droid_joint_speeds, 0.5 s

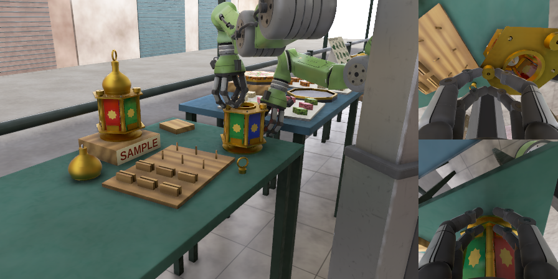R joints -8 12 8 77 161 119 -40, 491 -45 41, -7 37 -93, -98 -18 0, 16, tips 19 -16 146, 18 16 147, -18 17 146, -18 -16 146. L joints -12 -24 85 40 130 139 -119, 444 108 163, -12 -3 -99, 19 -98 0, 17, tips 18 16 146, 18 -16 146, -18 -6 143, -18 6 143. Torso joints 802. Base. Camera -495 582 422, 87 -37 -34, -39 -92 0

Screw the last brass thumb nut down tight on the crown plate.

[0.00, 0.00, 0.00, 0.00, 0.00, 0.00, 0.00, 0.87, 0.000, 0.000, 0.000, 0.000, 0.000, 0.000, 0.000, 0.000, 0.000, 0.000, 0.000, 0.000, -0.03, 0.00, -0.01, 0.01, -0.11, 0.03, -0.75, 0.99, 0.000, 0.004, 0.002, 0.000, -0.006, 0.003, 0.000, -0.006, 0.003, 0.000, 0.007, 0.003, 0.000, 0.000, 0.000, 0.000]
